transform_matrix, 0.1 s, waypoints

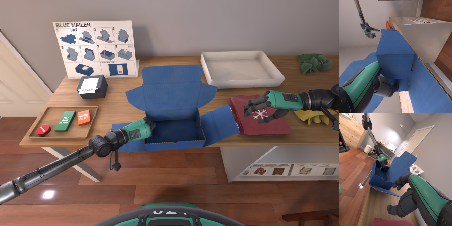R 422 -313 152, 9 42 -90, 23 87 43, 52, tips 15 13 124, 23 80 126, 6 81 125, -10 41 66, -22 39 60. L 459 96 42, 82 -12 -56, 2 98 -18, 0, tips 10 -39 123, 24 -52 126, 6 -53 125, -10 -43 56, -22 -42 51. Base. Head 0 49. Camera 100 -1 586, 62 0 -79, 0 -100 0
right matrix: -0.968 0.234 0.088 0.422 0.249 0.872 0.422 -0.313 0.022 0.431 -0.902 0.152; gripper: 0.052; thumb: 0.015 0.013 0.124; index: 0.023 0.080 0.126; middle: 0.006 0.081 0.125; ring: -0.010 0.041 0.066; little: -0.022 0.039 0.060
left matrix: -0.570 0.021 0.821 0.459 -0.132 0.984 -0.117 0.096 -0.811 -0.175 -0.558 0.042; gripper: 0.000; thumb: 0.010 -0.039 0.123; index: 0.024 -0.052 0.126; middle: 0.006 -0.053 0.125; ring: -0.010 -0.043 0.056; little: -0.022 -0.042 0.051
base: 0.000 0.000 0.000
head: 0.000 0.852

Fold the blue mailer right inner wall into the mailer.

right matrix: -0.977 0.200 0.080 0.432 0.214 0.859 0.464 -0.333 0.024 0.470 -0.882 0.112; thumb: 0.015 0.014 0.125; middle: 0.006 0.080 0.126; ring: -0.010 0.040 0.066; little: -0.021 0.039 0.059
left matrix: -0.572 0.023 0.820 0.458 -0.125 0.986 -0.114 0.098 -0.811 -0.168 -0.561 0.031; thumb: 0.016 -0.049 0.120; index: 0.022 -0.045 0.123; middle: 0.006 -0.048 0.123; ring: -0.010 -0.042 0.056; little: -0.021 -0.041 0.052
head: -0.001 0.849
